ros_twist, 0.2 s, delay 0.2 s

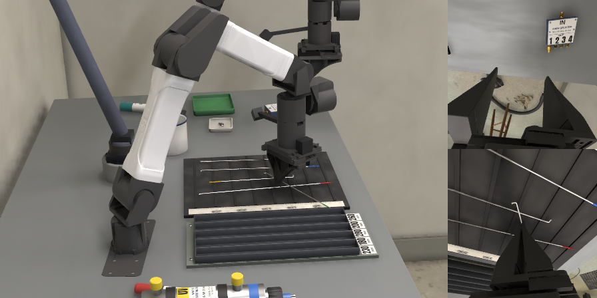R 335 -56 872, 0 -1 -100, 77 64 0, 1. L 397 296 972, 0 -4 -100, 0 100 -4, 75. Camera 321 -1477 1570, -6 91 -41, 100 5 -3

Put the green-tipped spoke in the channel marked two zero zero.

right_twist: {linear: {x: 0.006, y: 0.004, z: 0.082}, angular: {x: 0.01, y: -0.02, z: 0.00}}
right_gripper: {position: 0.000}
left_twist: {linear: {x: 0.000, y: 0.000, z: 0.000}, angular: {x: 0.00, y: 0.00, z: 0.00}}
left_gripper: {position: 0.075}
